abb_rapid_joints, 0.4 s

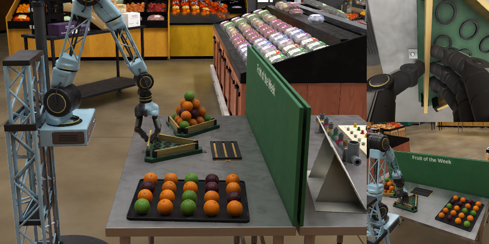R joints 16 12 22 145 -11 20 19, 448 35 77, 8 2 -100, 99 -7 8, 2, tips 0 -15 176, 30 10 178, 0 10 179, -30 11 178. Torso joints 486. Base. Camera 487 -2325 845, 5 96 -28, 100 -5 -1
MoveAbsJ [15.9,12.2,21.7,144.7,-10.6,19.7,19.2], vmax, fine, tool0;
g_MoveTo 2.5;
Set_thumb [0.0,-15.4,175.7];
Set_index [30.3,9.9,178.5];
Set_middle [0.0,10.4,178.6];
Set_ring [-30.3,11.2,178.1];
Set_torso [485.9];
Set_base [0.0,0.0,0.0];

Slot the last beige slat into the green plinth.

MoveAbsJ [12.6,12.8,19.4,144.8,-14.1,19.3,23.4], vmax, fine, tool0;
g_MoveTo 0.3;
Set_thumb [0.0,-1.3,169.6];
Set_index [30.3,1.2,174.8];
Set_middle [0.0,1.0,174.9];
Set_ring [-30.3,3.8,175.1];
Set_base [-0.1,0.0,0.0];
